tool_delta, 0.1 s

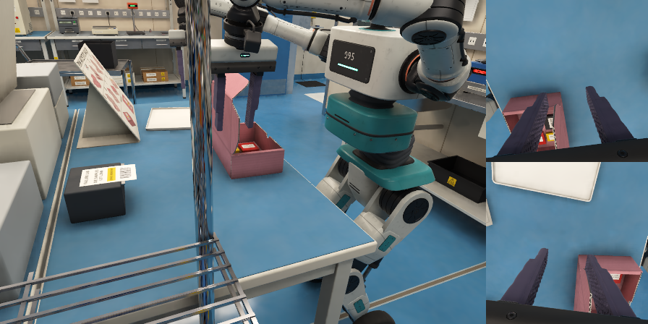R -155 249 1058, 7 98 -20, 98 -3 20, 56. L -12 230 647, -7 98 19, -94 0 -33, 56. Base. Camera 431, 1 45 89, 100 -3 0

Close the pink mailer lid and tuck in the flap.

R494505501500500501500 L492502520500499489500 B500500500
